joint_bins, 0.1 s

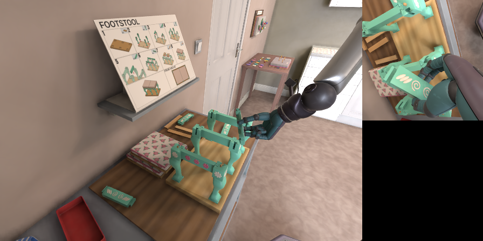R joints 69 58 60 135 40 -43 74, 489 -86 289, 94 17 -30, -22 -38 -90, 33, tips 14 22 124, 23 70 125, 6 71 126, -10 43 56, -22 42 51. Torso joints 867. Base. Camera 506 487 659, 30 -78 -55, -93 -36 1

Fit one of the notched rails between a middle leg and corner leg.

121 143 128 128 116 109 145 50 128 128 128 128 128 128 128 128 128 128 128 128 128 128 128 128 128 128 128
